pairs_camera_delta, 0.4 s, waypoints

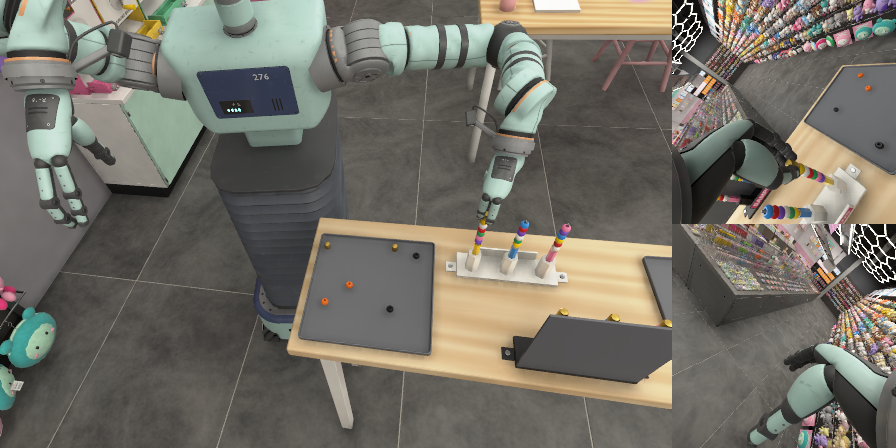R -291 -44 506, 9 62 78, -3 79 -62, 81, tips 13 -10 103, 18 89 104, 3 90 105. L 271 -21 757, 9 61 78, 34 -76 55, 6, tips 13 -30 104, 20 -48 106, 5 -49 105. Base. Camera 1592, -9 -62 -78

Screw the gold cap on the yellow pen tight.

R: position x=+0 y=+0 z=+0 | L: position x=+1 y=+2 z=-1 rotation rx=+4.5 ry=+30.4 rz=+39.0 grip=-6 thumb thumb_x=+0 thumb_y=-12 thumb_z=-4 index index_x=-2 index_y=+7 index_z=-2 middle middle_x=+0 middle_y=+6 middle_z=-2 | base forward=+0 left=+0 turn_left=+0.0
